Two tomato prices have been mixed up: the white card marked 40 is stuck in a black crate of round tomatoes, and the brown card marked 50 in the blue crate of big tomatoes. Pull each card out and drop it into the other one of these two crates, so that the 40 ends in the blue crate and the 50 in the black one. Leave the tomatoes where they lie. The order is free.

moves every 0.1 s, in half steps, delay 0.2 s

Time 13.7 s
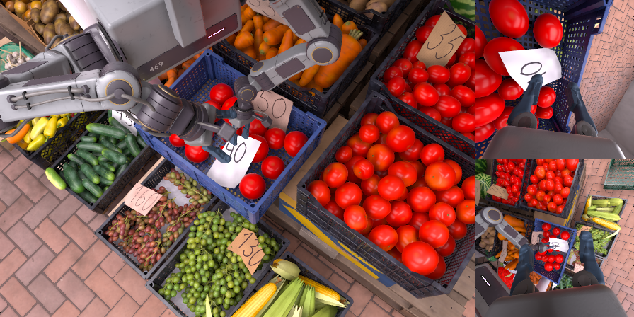C565 R485687345555583512486524404072e395635335 L484807406486590458433460438038e542723429

L591482607524486473500
L595488609527486471500
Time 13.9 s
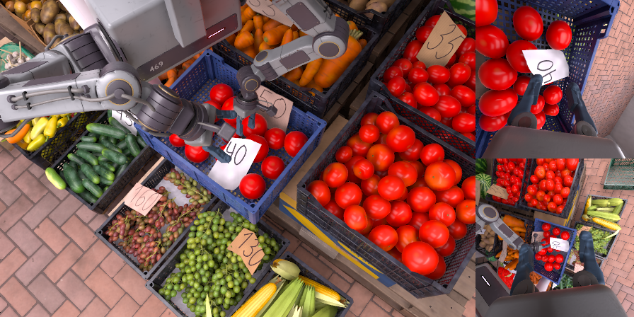C565 R485687345555583512486524404072e395635335 L489803413492592462432467434038e546721431

L596494607526486469500
L598510606527486468500
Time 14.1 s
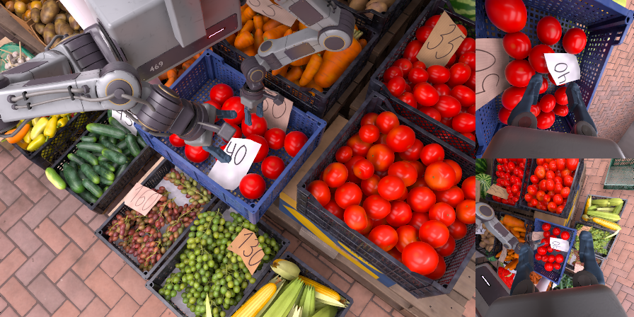C565 R485687345555583512486524404072e395635335 L497802422500595468433477430038e550718435

L593530602527486468500
L581554586526486472500
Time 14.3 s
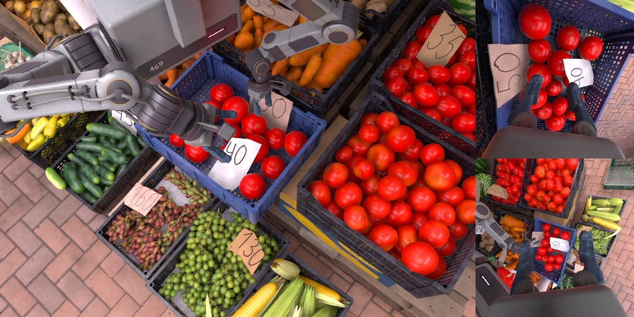C565 R485687345555583512486524404072e395635335 L505801430509596475434487426038e552716439

L567568566523488475500
L548562543517492480500
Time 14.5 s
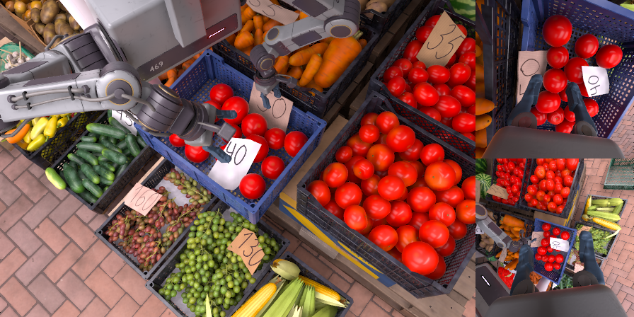C565 R485687345555583512486524404072e395635335 L512804439519597483436499423038e553715443

L532548527511494486500
L515526513
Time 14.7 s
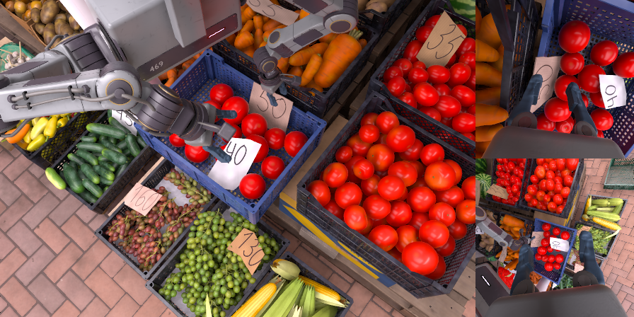C565 R485687345555583512486524404072e395635335 L518810444526596490439508421038e553716447

hold
hold
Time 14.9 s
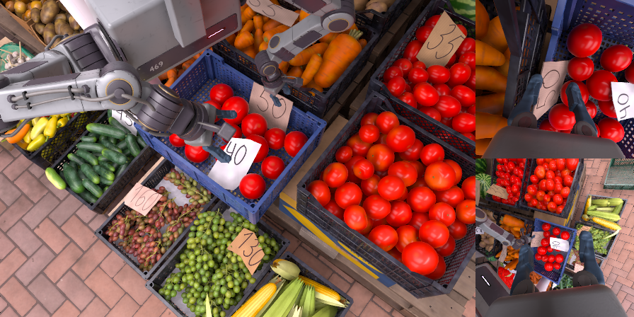C565 R485687345555583512486524404072e395635335 L520813446529595493441512421038e552717450

hold
L504510504501500501500
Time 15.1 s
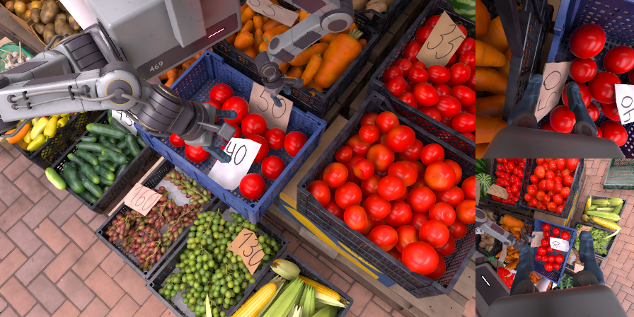C565 R485687345555583512486524404072e395635335 L520814446530595494441513420038e551718450

L510520507
L515534510
L515544510
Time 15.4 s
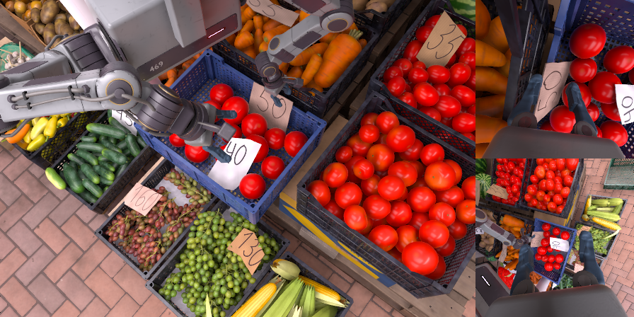C565 R485687345555583512486524404072e395635335 L520815446530595494441513420038e551718451

L513548507
L510548502
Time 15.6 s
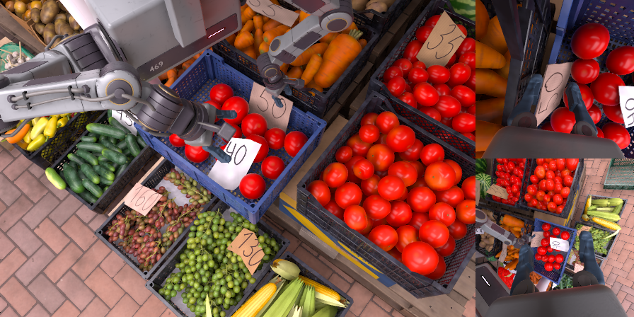C565 R485687345555583512486524404072e395635335 L522817447530595494441513420038e550719451

L507540499
L504534496
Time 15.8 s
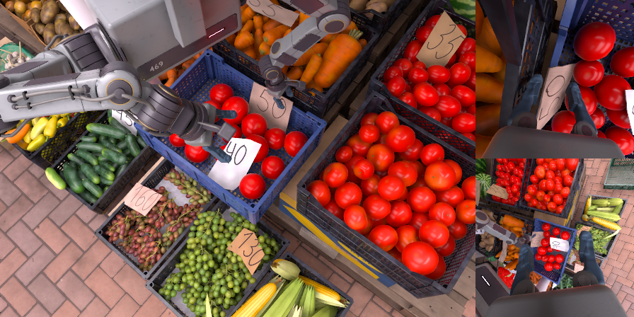C565 R485687345555583512486524404072e395635335 L523821448530595494441513420038e549721451

L501520496
L496510493500500500462
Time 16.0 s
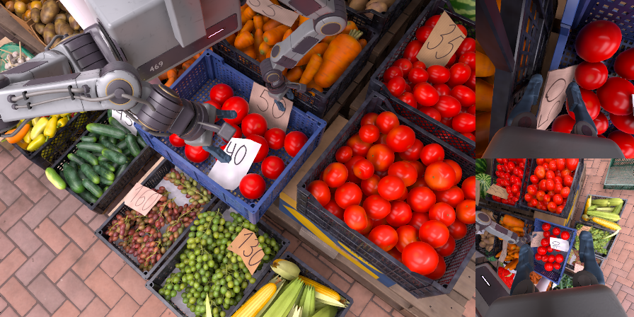C565 R485687345555583512486524404072e395635335 L524825448530595494441513420038e547722451

L490498487
L485490481
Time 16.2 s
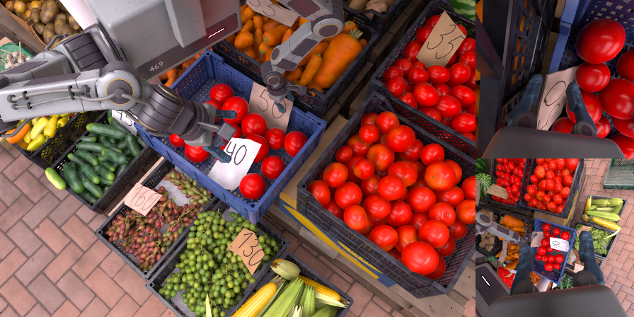C565 R485687345555583512486524404072e395635335 L524827447530595494441513420038e545724451

L482486476
L482486476
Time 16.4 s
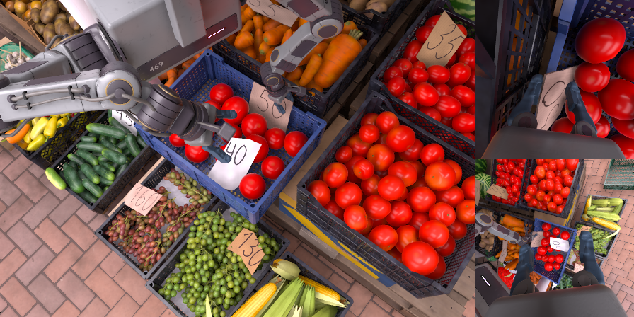C565 R485687345555583512486524404072e395635335 L523827447530595494441514420032e545724451

L487490484
hold
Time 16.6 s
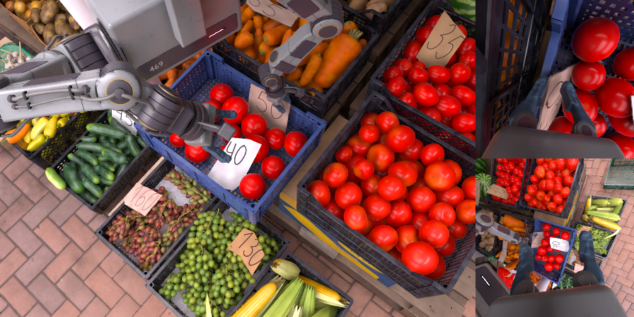C565 R485687345555583512486524404072e395635335 L522826445530595494441513420015e545724450

hold
hold
